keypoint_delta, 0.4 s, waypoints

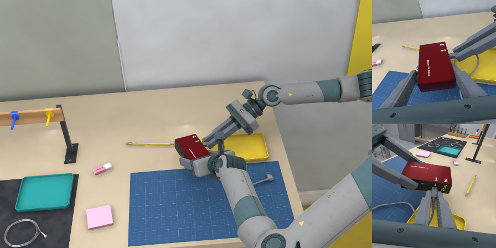R 11 1164 1272, -82 43 -38, -41 3 91, 14. L -33 1153 1190, -39 54 74, 91 9 41, 84. Camera 1231, -4 65 76, 100 6 0

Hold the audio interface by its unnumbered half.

R493498493493496511505495486 L505502502508495498521502516
